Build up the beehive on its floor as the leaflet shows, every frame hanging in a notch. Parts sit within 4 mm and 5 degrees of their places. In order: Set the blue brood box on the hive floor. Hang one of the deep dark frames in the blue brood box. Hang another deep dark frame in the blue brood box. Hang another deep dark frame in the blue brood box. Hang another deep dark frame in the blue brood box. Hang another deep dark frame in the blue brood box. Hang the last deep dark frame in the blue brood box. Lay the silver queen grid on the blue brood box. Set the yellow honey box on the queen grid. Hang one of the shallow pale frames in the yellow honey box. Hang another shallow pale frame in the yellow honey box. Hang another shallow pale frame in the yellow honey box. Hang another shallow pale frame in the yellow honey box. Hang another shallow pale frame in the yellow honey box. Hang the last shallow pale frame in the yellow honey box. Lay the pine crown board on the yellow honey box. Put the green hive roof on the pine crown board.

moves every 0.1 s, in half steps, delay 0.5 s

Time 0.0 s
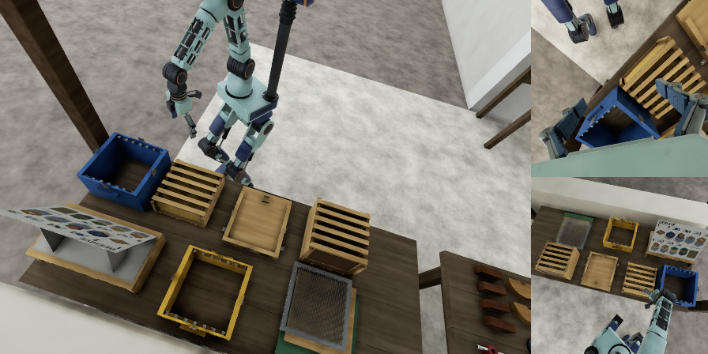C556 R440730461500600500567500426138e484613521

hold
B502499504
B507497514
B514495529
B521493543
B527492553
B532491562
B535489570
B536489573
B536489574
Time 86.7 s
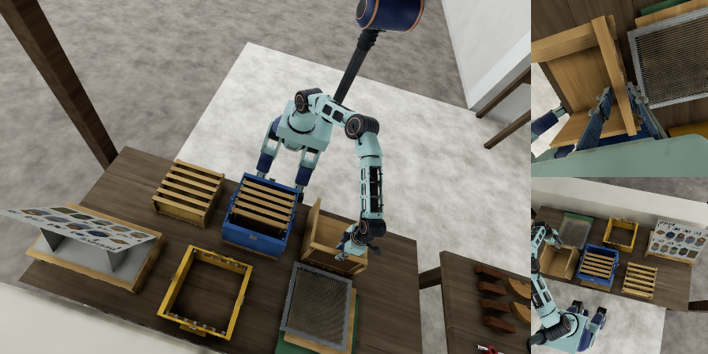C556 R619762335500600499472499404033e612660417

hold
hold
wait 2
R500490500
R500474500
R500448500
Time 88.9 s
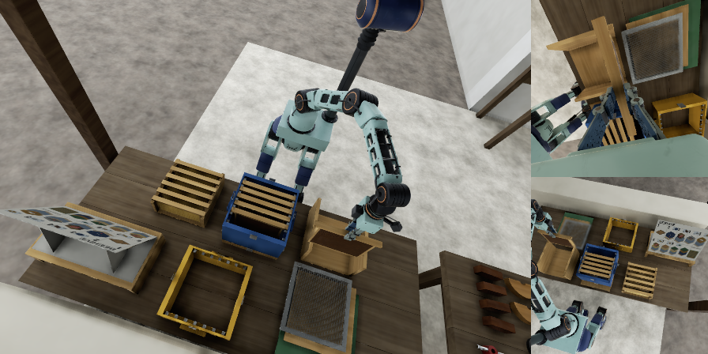C556 R606710339500600499472499404021e603641427

R395500527
R395500529
R393498529
R395498529
R399500526
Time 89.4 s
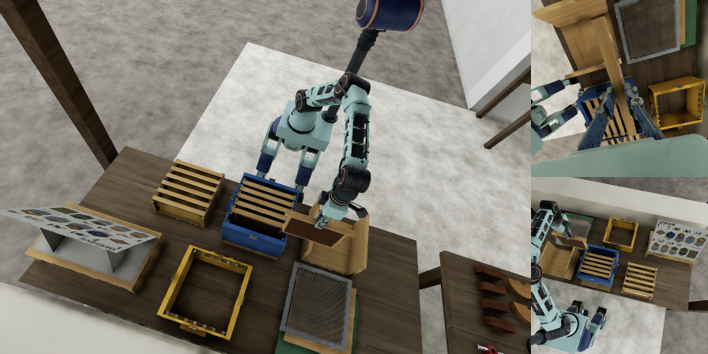C556 R578707346501600499472499404021e592632433

R403500524
R421500521
R441500517
R466498509
R486498503
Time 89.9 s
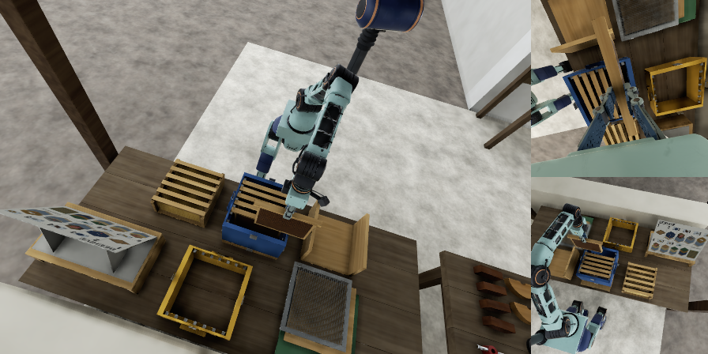C556 R549707354500600499472499404021e581629435

hold
hold
hold
R500516500
R500538500
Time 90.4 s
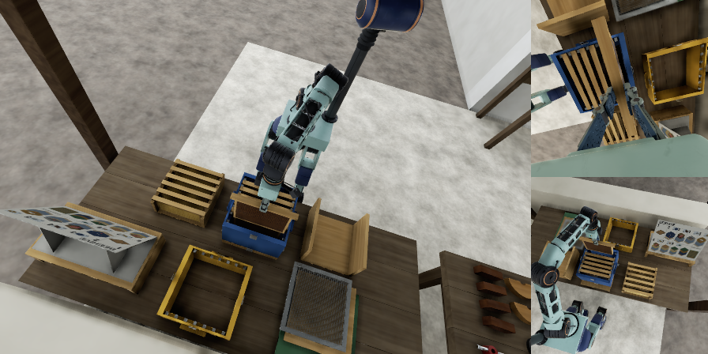C556 R530707359500600499472499404021e573630435

R502568500
R502588498
R500600498
R500604500
R500604502e505530470
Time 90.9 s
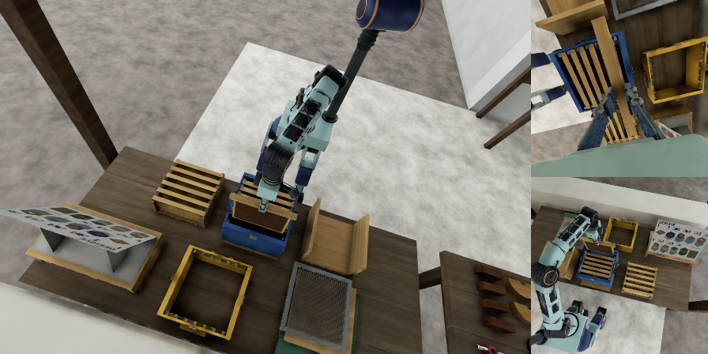C556 R529708359500600499471499404021e573631435

R500596500e503532470
R500574500500500502500e499526476
R498548500
R500522502
hold
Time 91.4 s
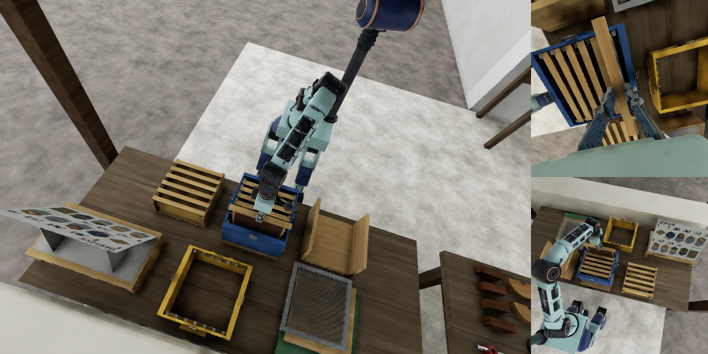C556 R529732358500600500472500404021e573635430

hold
hold
hold
hold
R500506500
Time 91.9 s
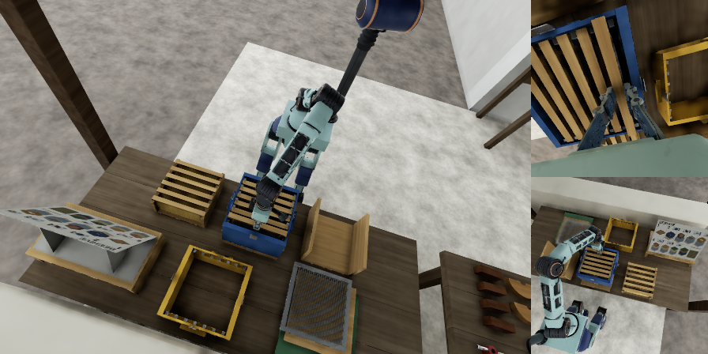C556 R529750358499600500471499404021e573641424

R498512500500502498500
R498516500
R500516500
R502514500
R502512500
R500508500
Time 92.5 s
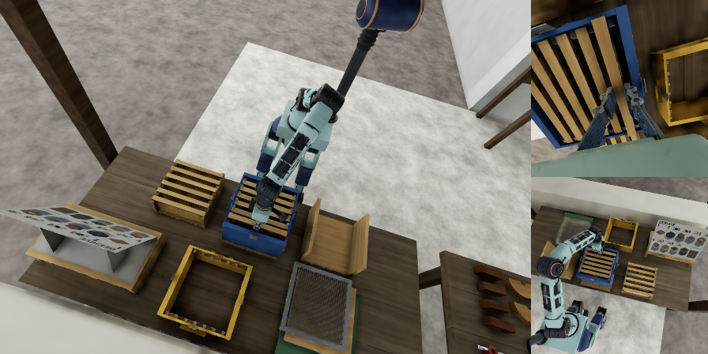C556 R529751358499600499471499404021e573641424

hold
hold
R500504498
R498502498500500500500
R498502494
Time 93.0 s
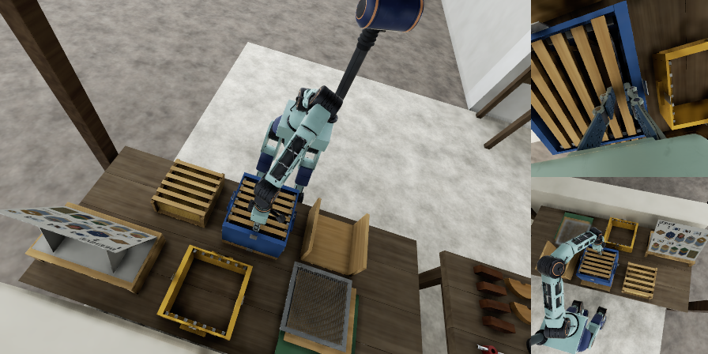C556 R529754358501600499471499404021e572643423

R498502494
hold
R500502496
R500504498500498502500
R500506502500496504500
hold
R500506502502498504500
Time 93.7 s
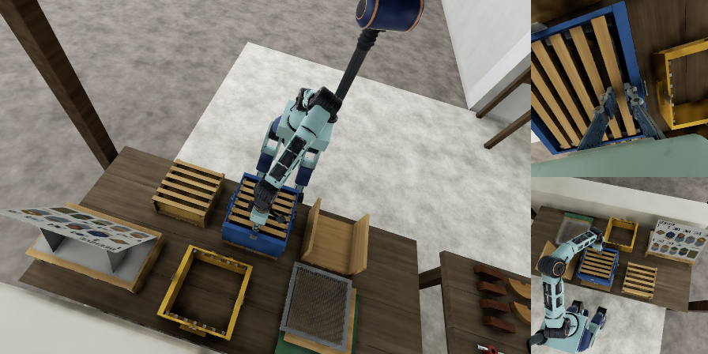C556 R529754358501600499470500405021e572643423

hold
hold
R500504506500498500500
R502502508500500500500
R502502510
R502502508
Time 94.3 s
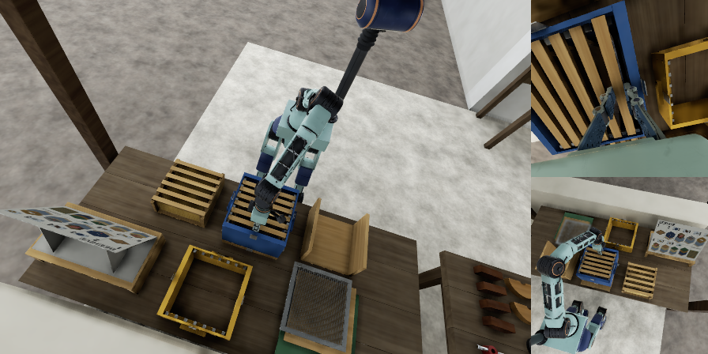C556 R529754358500600499471499404021e573643423

hold
hold
R500502502
R498504500502500500500
R498504498
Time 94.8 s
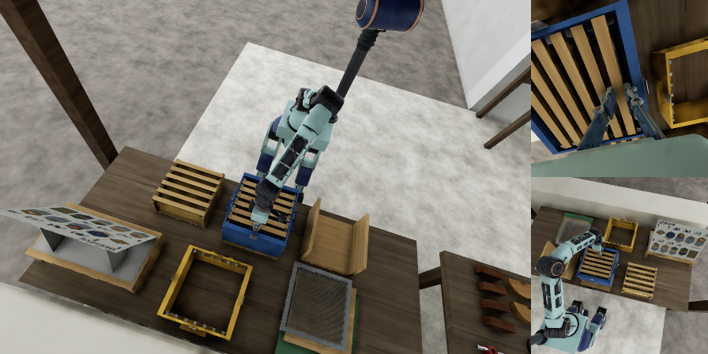C556 R529754359499600499471499404021e573642423

hold
hold
R500500500498500498510
R500500500498500498504
hold
hold
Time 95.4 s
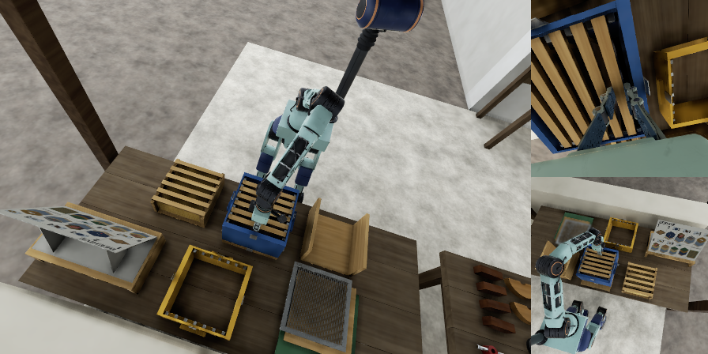C556 R529755359498600500471500404021e574643423

R500498500
R500488500
R500472500
R500454500502500500500
R500444500
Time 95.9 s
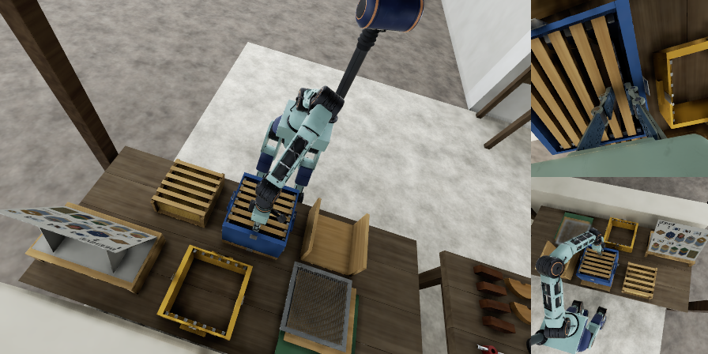C556 R529755359499600499471499404025e573642423

R500450500
R500466500500500502500
R500482500
hold
hold
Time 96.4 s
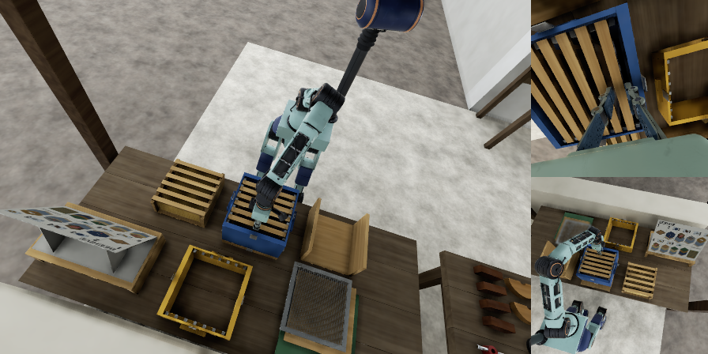C556 R529749359499600500471499404025e574640425

hold
B499501500
B497504500
B493509500
B490514501
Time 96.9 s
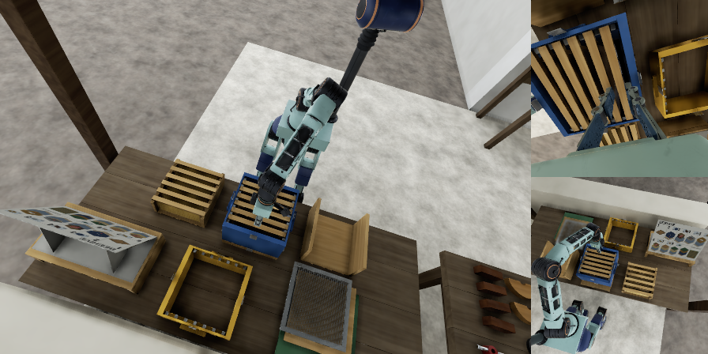C556 R529741359498600500471499404025e575637427

B487518501
B483522501
B480526501
B478529501
B476532501
B475534502
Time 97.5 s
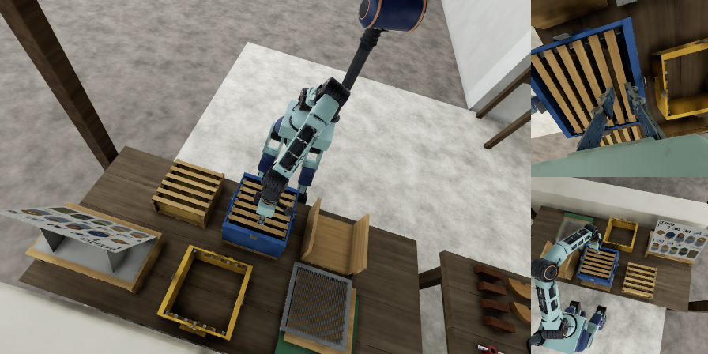C556 R533741360498600500471499404025e579638429

B474536502
B473537502
B472537501
B472537501
B473536502
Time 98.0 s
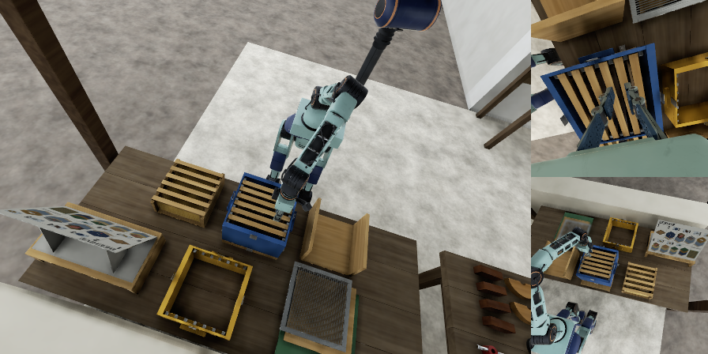C556 R551741366498600500472499404025e596638435

B474534502
B476533501
B478531501
B480528501
B482523501
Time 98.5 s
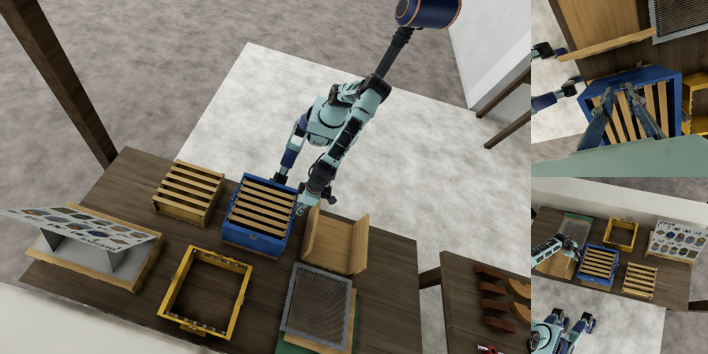C556 R576741375498600500472499404025e620638444

R498500500 B485520501
B488516501
B491511501
B495506500
hold
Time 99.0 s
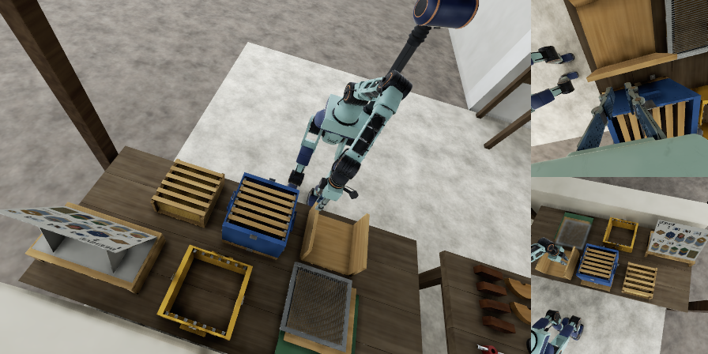C556 R597741382498600500473499404025e641638451

hold
hold
hold
hold
R500502490494500502500
